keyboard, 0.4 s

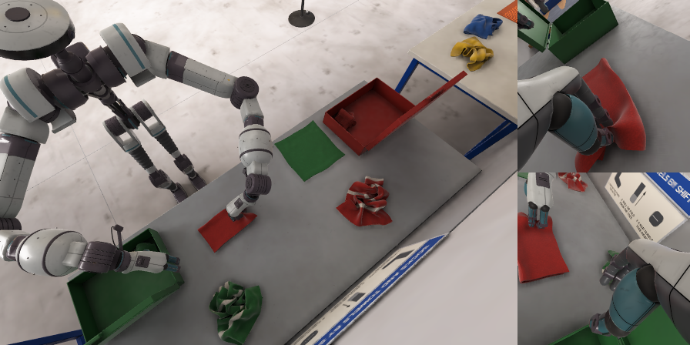R -427 974 88, 0 100 0, 99 0 -16, 56, tips 21 20 154, 30 96 154, 6 96 154. L -171 1128 325, 1 100 0, 81 -1 58, 2, tips 21 -40 153, 29 -62 155, 5 -62 154. Base. Camera 1988, -6 90 42, 100 7 0

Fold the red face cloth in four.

L> a5 r18 s4 i1 l2 x2
